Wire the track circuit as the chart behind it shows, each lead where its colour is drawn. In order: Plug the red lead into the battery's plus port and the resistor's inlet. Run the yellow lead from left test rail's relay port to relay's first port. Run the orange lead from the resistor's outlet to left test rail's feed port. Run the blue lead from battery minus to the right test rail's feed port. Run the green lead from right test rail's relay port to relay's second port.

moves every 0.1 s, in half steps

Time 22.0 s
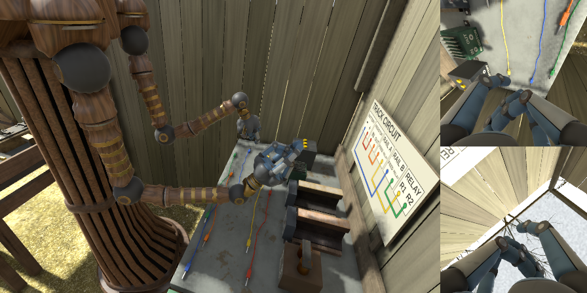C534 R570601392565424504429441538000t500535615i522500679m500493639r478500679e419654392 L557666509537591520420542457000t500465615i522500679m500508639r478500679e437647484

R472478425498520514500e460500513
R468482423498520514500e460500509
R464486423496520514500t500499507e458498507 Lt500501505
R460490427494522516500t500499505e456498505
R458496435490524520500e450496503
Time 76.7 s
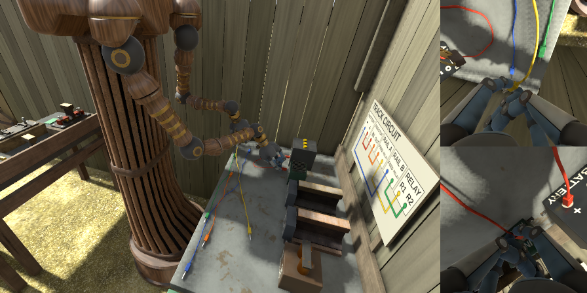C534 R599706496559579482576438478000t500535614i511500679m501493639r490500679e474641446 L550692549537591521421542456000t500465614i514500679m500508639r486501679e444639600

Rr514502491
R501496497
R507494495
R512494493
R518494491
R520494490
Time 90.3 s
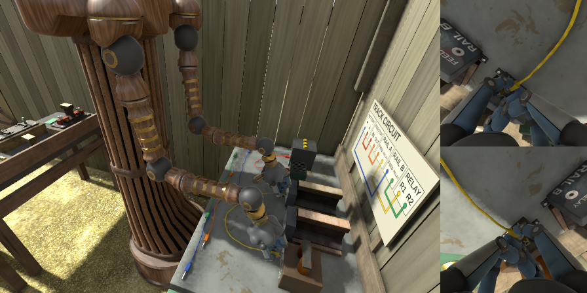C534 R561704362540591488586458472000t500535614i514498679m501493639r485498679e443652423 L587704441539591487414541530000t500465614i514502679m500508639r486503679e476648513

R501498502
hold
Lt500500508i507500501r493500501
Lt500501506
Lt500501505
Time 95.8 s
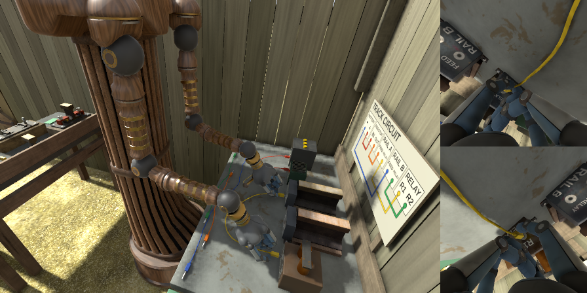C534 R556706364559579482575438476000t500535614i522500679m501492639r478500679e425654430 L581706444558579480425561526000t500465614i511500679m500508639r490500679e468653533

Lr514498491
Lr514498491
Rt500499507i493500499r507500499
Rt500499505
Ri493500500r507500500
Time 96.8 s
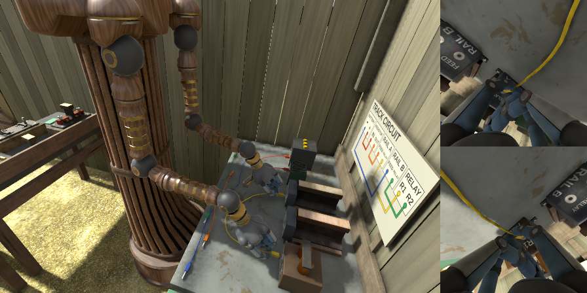C534 R556706364559579482575438475000t500535614i511500678m500493639r489500678e425654430 L581706443558579480425561526000t500465614i511499679m500507639r491499678e468653533

Ri489501495r511501495
Ri489501494
Rt500499505i487501493r512501493
Ri486501491r514501491
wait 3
R503498501
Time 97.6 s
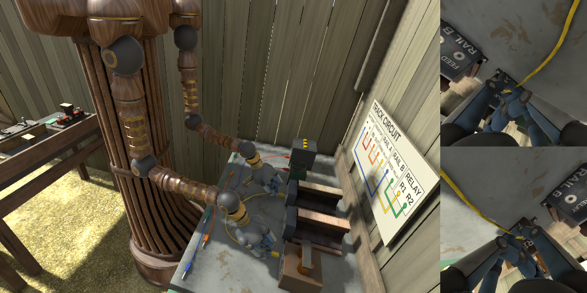C534 R556706364559579482575438475000t500535614i510500678m500492639r490500678e425654430 L581706443558579480425561526000t500465614i511499679m500507639r491499678e468653533

hold
hold
hold
R508496499 L508496499
R514494497 L517494495
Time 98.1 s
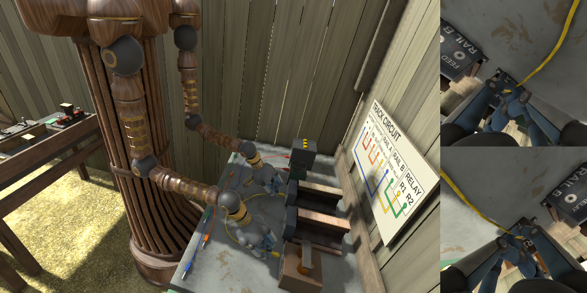C534 R557705364559579482575439475000t500535614i510498678m500492640r490498678e425654429 L582705443558579480425561526000t500465615i511501678m500507640r491501678e468653532

R519494494 L522494495
R523494493i492504496r508504496 L522494495
R524496495t500500507i488507493r512506493 L523496493499500498500t500501507i493496496r505496497
R522498495i487509492r514508492 L523496493i488494493r509495494
R520496496i486510491r514510491 L522496495i486493492r512491492
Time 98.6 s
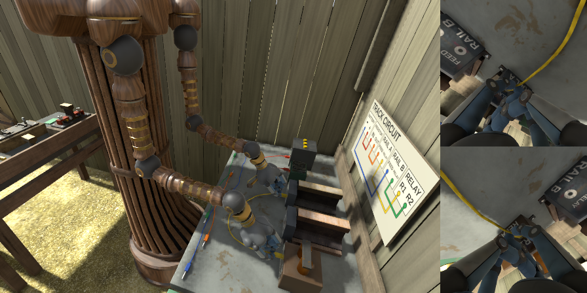C534 R560705362558579482575439475000t500535615i510497678m500493639r490497678e429654428 L586705442557579480425561526000t500465614i509503678m500507639r490505678e470652528

R522496495r514510491 L517498495i487491492r514490491
R514498497 L510500498t500501506i486490492
R503500501 L499502503t500501505i486490491r513490492
R495500504 L491502504
R491500506 L489500505
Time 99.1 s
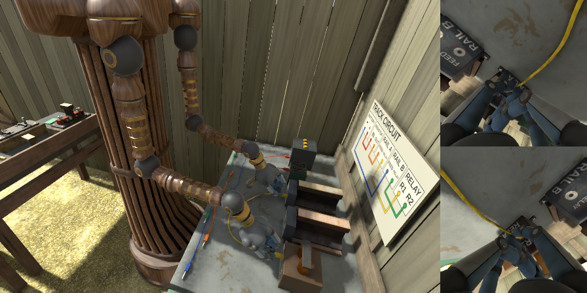C534 R559706363558579482575439475000t500535615i510502678m500493640r490503678e429654428 L585705442558579480425561526000t500465614i509497677m500507639r490499678e470652529

R495498504 L491498504
Ri493496497r506496497 Lt500501507i495506498r506503497
Ri490492495r510491495 Li492511496r510507495
Ri489490495r511490494 Li489510495r510509496
Ri488492493r512490493 L497500503i488510493r510509495
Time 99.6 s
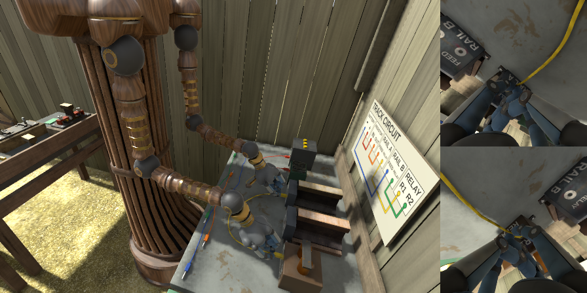C534 R560705363559578482575438476000t500535615i510497678m500493640r490498678e428654429 L585705442558579480426562526000t500465615i508501678m500507640r491501678e469653530

Ri487495492r514493492 Lt500501506i487509492r512507494
Rt500499505i486498491r514497491 Lt500501505i507505501r493504501
Li507501501r493502501
Lt500501506i507497501r493500501
Li507495501r493496501
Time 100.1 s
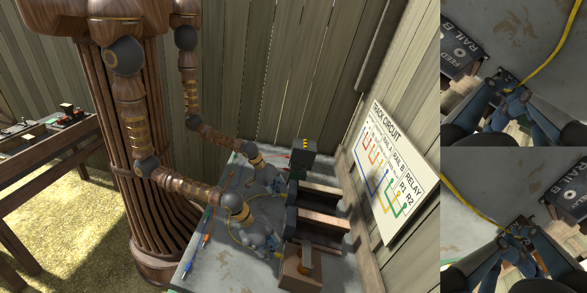C534 R560705363559578481574438476000t500535614i510497678m500493640r490497678e428654429 L584705443558579480425561526000t500465614i512502677m500508639r485504679e469653531

Lt500500508i507496501r493496501
Li507499500r493497500
Li508500501r496499499
Lt500501507
Lt500501506i503500502
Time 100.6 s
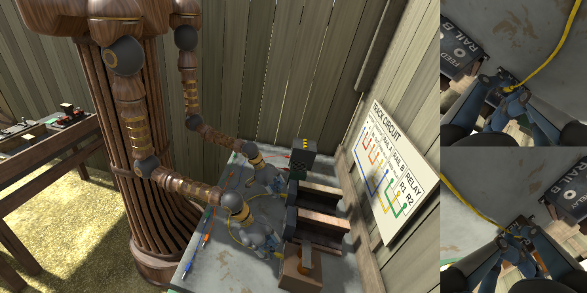C534 R560705363559578481574438476000t500535615i510497678m500493640r490497678e428654429 L584705443558579480425561526000t500465615i522500678m500507640r478500678e469653531

Lt500501505i501500501
hold
Lt500501506
Lt500501507
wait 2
L500500500
hold
Lt500501506
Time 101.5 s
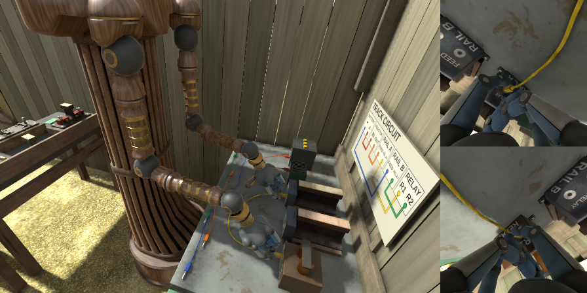C534 R560705363559578481574438476000t500535615i510497678m500493640r490497678e428654429 L584705442558579480425561526000t500465614i522500679m500507640r478500678e469653530

L499498503t500501505
hold
Ri507500501r493500501 Lt500501506
Rt500499506 Lt500501507
hold
Rt500499507i507500500r493500500
Ri507502500r493501500
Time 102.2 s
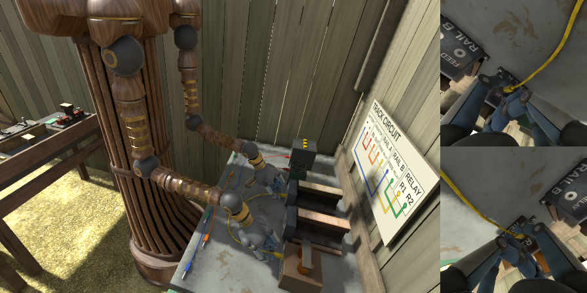C534 R559705363559579482575438475000t500535614i517497678m500492639r482497678e427654429 L584705442558579480425561526000t500465614i522500679m500508639r478500678e469653530

Ri507502500r494502500
Ri504502500 Lt500501506
Rt500499505 Lt500501505
Ri500501500r500501500
Lt500501506
Rt500499506
Lt500500507
Rt500500507
R497496503500502500500 L497498503
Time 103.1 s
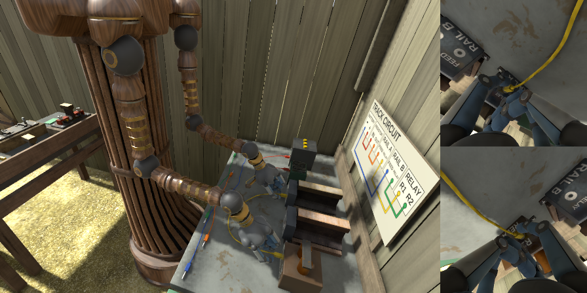C534 R559705363559579482575438475000t500535614i522500679m500492639r478500679e427654429 L584705442558579480425561526000t500465614i522500679m500508639r478500678e469653530

R488490507500508500500 L487490505500492500500
R477482512501516502500t500499507 L474482511501484502500t500501506
R462476518502526504500t500499505 L458476519502474504500t500501505
R451474524502534506500 L447474528502466506500
R445476524502538506500 L444476531500464506500t500501506
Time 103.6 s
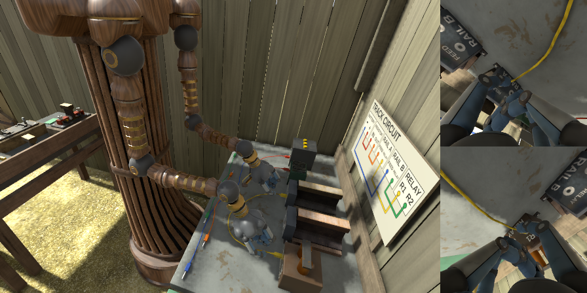C534 R551701366552581472570441461000t500535615i522500679m500493640r478500679e421654432 L576701446559580491420559512000t500465614i522500679m500507640r478500678e468653533

R446478526502538506500t500499506 L443480534500464506500t500501507
R446482526502538506500 L444484538502462506500
R445484524502538506500t500499507 L445486540502462506500
R445486524504538505500e482498520 L446488541500462506500
R444490527504538505500 L446492541499462507500
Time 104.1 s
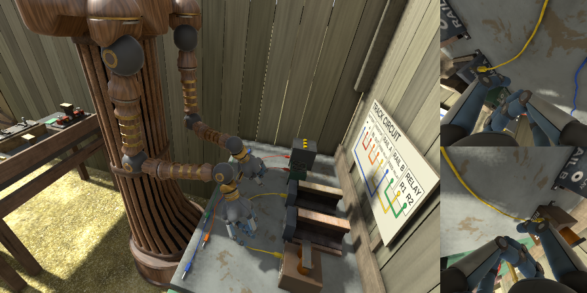C534 R535696372536583459554445436000t500535615i522500679m500493639r478500679e412653437 L560696457554583510418555483000t500465615i522500679m500507640r478500678e466654536

R444492527504538505500 L446494543500462506500t500501506
R442494528504538505500t500499505 L447496545500462506500t500501505
R443496525504538505500 L447498545499464507500
R443498525505538502500 L449500544499464507500t500501506
R441502526505538502500t500499506 L450502546498462505500
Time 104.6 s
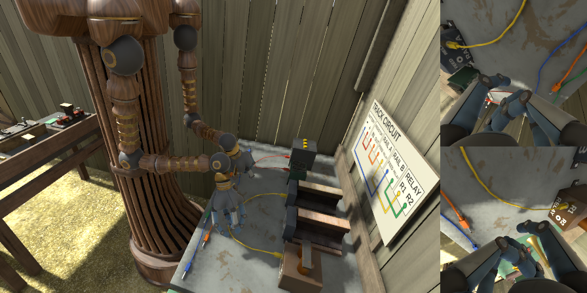C534 R519695379518586452528449419000t500535614i522500679m500493640r478500679e407652440 L546696469544586526426551455000t500465614i522500679m500508639r478500678e465654541

R443504525506538504500 L448504547498462505500t500500507
R444508523506538504500t500500507 L448508547498462505500
R446512522505536502500 L453510545498464505500
R463508515503524501500 L470508532500476504500
R482504509501512502500t500499507 L483506518500486504500t500501506
